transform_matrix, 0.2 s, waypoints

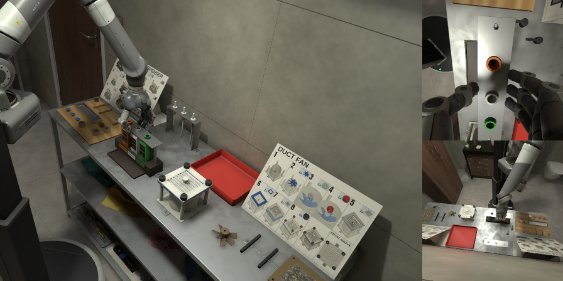R 390 -353 165, 0 -1 -100, 78 -62 1, 51, tips 0 -38 176, 30 36 178, 0 36 178, -30 36 178. Base. Camera -779 -708 978, 82 2 -57, 11 -99 13
matrix: 0.625 0.781 0.001 0.390 0.781 -0.625 -0.011 -0.353 -0.008 0.008 -1.000 0.165; gripper: 0.051; thumb: 0.000 -0.038 0.176; index: 0.030 0.036 0.178; middle: 0.000 0.036 0.178; ring: -0.030 0.036 0.178
base: 0.000 0.000 0.000

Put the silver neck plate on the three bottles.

matrix: 0.625 0.781 0.002 0.390 0.781 -0.625 -0.012 -0.353 -0.008 0.009 -1.000 0.160; gripper: 0.035; thumb: 0.000 -0.022 0.172; index: 0.030 0.027 0.176; middle: 0.000 0.027 0.176; ring: -0.030 0.027 0.176
